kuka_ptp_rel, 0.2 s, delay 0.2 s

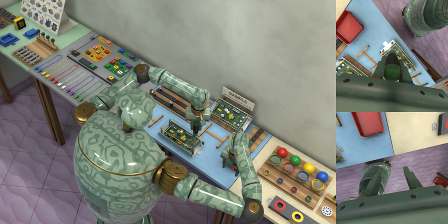R joints 77 77 -60 128 -132 122 -173, 384 -340 170, 1 0 -100, 0 -100 0, 58. L joints 116 -4 -96 80 139 -104 -28, 442 -94 220, 0 0 -100, -60 80 -1, 29. Torso joints 279. Base. Camera -539 -695 1602, 52 41 -75, 64 -77 2

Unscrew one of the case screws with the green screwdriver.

R: PTP_REL {A1 0.10, A2 -0.03, A3 0.01, A4 -0.05, A5 0.00, A6 0.12, A7 -0.09}
L: PTP_REL {A1 4.63, A2 -0.91, A3 -5.40, A4 0.55, A5 3.00, A6 6.22, A7 21.42}
L: GRIP(19.1)
